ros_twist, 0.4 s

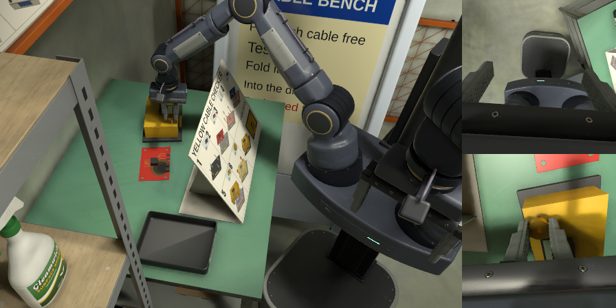R 209 -666 97, 0 0 -100, 64 -77 0, 23. L 436 90 510, 0 0 -100, 0 -100 0, 110. Base. Camera 828 98 987, -52 -42 -74, -66 75 4

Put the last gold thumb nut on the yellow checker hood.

right_twist: {linear: {x: -0.001, y: 0.000, z: -0.010}, angular: {x: 0.00, y: 0.00, z: 0.00}}
right_gripper: {position: 0.000}
left_twist: {linear: {x: 0.000, y: 0.000, z: 0.000}, angular: {x: 0.00, y: 0.00, z: 0.00}}
left_gripper: {position: 0.110}
cmd_vel: {linear: {x: 0.000, y: 0.000}, angular: {z: 0.000}}
